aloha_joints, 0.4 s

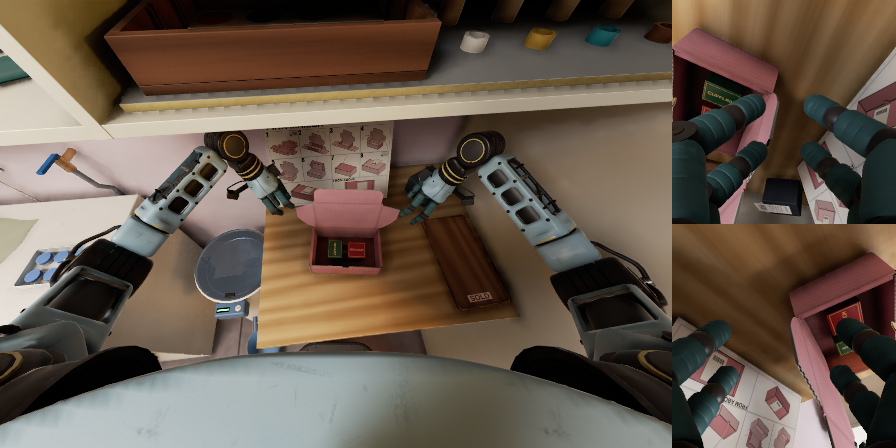R joints 36 43 -34 95 71 -91 -122, 497 -216 1045, 3 34 -94, -89 44 13, 67, tips 18 -42 131, 19 41 131, -19 41 131, -19 -41 131. L joints 42 35 -41 91 68 -91 -119, 509 149 1045, 1 -34 -94, 91 39 -13, 24, tips 19 20 131, 19 -20 131, -19 -20 131, -19 20 131. Torso joints 870. Base. Head 0 58. Camera 123 0 1556, 53 0 -85, 0 -100 0
[0.741, 0.605, -0.723, 1.582, 1.181, -1.594, -2.082, 0.21, 0.019, 0.020, 0.131, 0.019, -0.020, 0.131, -0.019, -0.020, 0.131, -0.019, 0.020, 0.131, 0.626, 0.759, -0.594, 1.652, 1.234, -1.593, -2.128, 0.60, 0.018, -0.042, 0.131, 0.019, 0.041, 0.131, -0.019, 0.041, 0.131, -0.019, -0.041, 0.131, 0.870, 0.000, 0.000, 0.000, 0.000, 1.012]

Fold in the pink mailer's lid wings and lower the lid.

[0.729, 0.609, -0.725, 1.591, 1.174, -1.581, -2.082, 0.21, 0.019, 0.020, 0.131, 0.019, -0.020, 0.131, -0.019, -0.020, 0.131, -0.019, 0.021, 0.131, 0.622, 0.757, -0.597, 1.646, 1.230, -1.586, -2.133, 0.27, 0.018, -0.023, 0.131, 0.019, 0.025, 0.131, -0.019, 0.024, 0.131, -0.019, -0.024, 0.131, 0.870, 0.000, 0.000, 0.000, 0.000, 1.012]
